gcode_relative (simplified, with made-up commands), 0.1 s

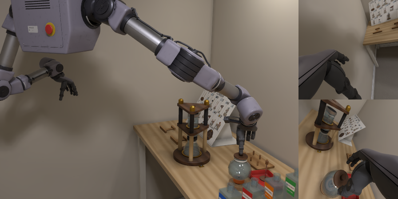R 315 -666 187, 0 0 -100, 98 21 0, 72, tips 15 3 125, 24 90 125, 5 90 126, -11 40 66, -27 38 59. L 333 306 291, 0 -1 -100, -100 0 0, 96, tips 15 12 123, 26 -105 124, 5 -106 125, -16 -106 122, -40 -102 103. Base. Camera -827 -835 706, 85 45 -27, 47 -88 -1

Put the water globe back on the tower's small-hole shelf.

T1 G91 G1 X-0.2 Y-0.6 Z-3.6 A0.0 B0.0 C0.0 S71.8
